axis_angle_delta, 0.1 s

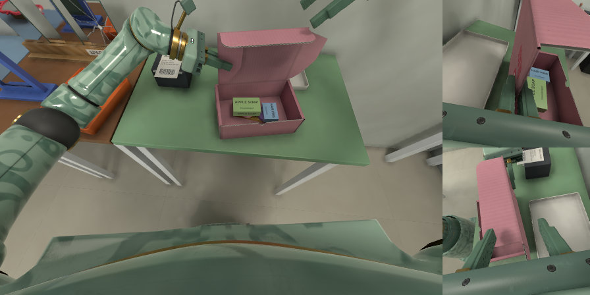R 602 -222 265, -1 70 -72, 100 0 -1, 66. L 594 -40 147, 0 -91 -41, -100 0 0, 6. Base. Camera 190 -3 452, 43 -2 -90, -5 -100 0

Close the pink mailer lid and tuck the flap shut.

right position: 2.4 -2.4 -0.1; rotation: 1.00 -0.03 0.00 3.0; gripper: 2.6
left position: 0.0 0.0 -0.1; rotation: 0.28 0.74 -0.61 0.2; gripper: 0.0
base: 0.0 0.0 0.0
